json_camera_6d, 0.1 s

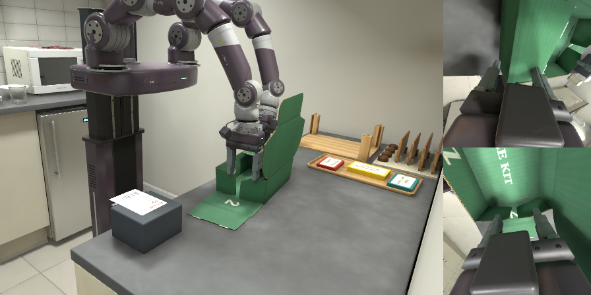R 61 70 934, -4 95 31, 87 19 -46, 67. L 125 9 1147, -25 97 -6, -43 -16 -89, 70. Base. Camera 443, 5 -95 -31
{"right": {"position": [0.061, 0.070, 0.934], "rotation": [0.497, -0.246, 0.832, 0.867, 0.186, -0.462], "gripper": 0.067}, "left": {"position": [0.125, 0.009, 1.147], "rotation": [0.869, 0.199, -0.453, -0.427, -0.162, -0.890], "gripper": 0.070}, "base": [0.000, 0.000, 0.000]}

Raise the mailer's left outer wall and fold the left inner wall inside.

{"right": {"position": [0.056, 0.081, 0.940], "rotation": [0.498, -0.248, 0.831, 0.866, 0.199, -0.459], "gripper": 0.068}, "left": {"position": [0.124, 0.026, 1.150], "rotation": [0.864, 0.220, -0.452, -0.458, -0.029, -0.889], "gripper": 0.059}, "base": [0.000, 0.000, 0.000]}
